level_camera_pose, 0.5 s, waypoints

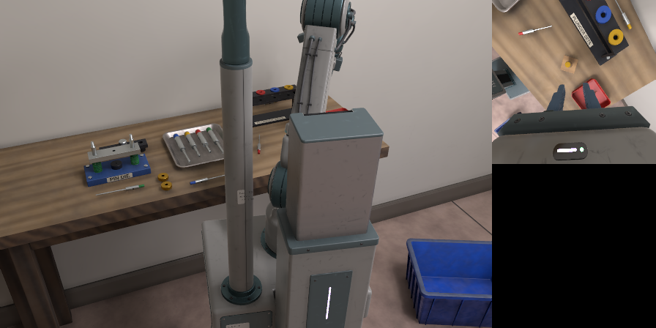R 212 660 1399, -20 98 3, 16 0 99, 35. Base. Camera 808, -1 56 83, 100 1 0
R553665600480598503516500599035 B500500500

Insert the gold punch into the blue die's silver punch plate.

R541674598500600499467501594035
